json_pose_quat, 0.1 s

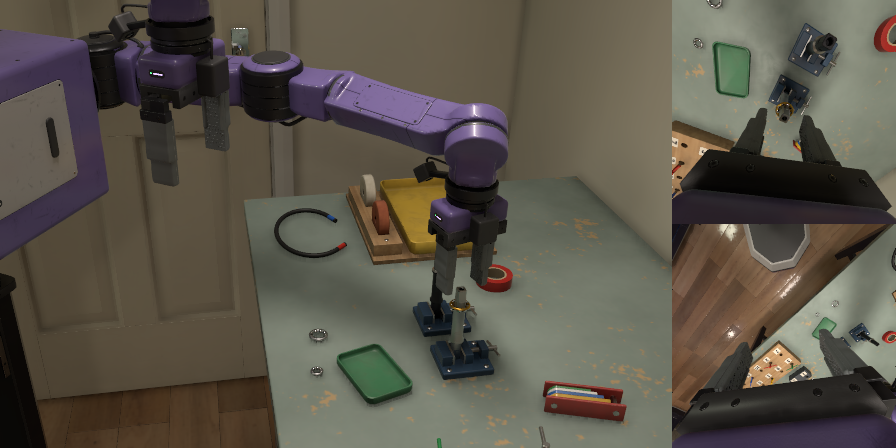R 423 -28 386, 0 0 -100, 0 100 0, 94. L 686 214 150, 0 0 -100, 64 76 0, 47. Camera 887 -689 730, -35 81 -48, 92 40 0
{"right": {"position": [0.423, -0.028, 0.386], "rotation": [0.000, -0.001, -1.000, 0.000], "gripper": 0.094}, "left": {"position": [0.686, 0.214, 0.150], "rotation": [0.001, -0.343, -0.939, 0.002], "gripper": 0.047}}

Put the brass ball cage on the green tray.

{"left": {"position": [0.686, 0.215, 0.124], "gripper": 0.044}}
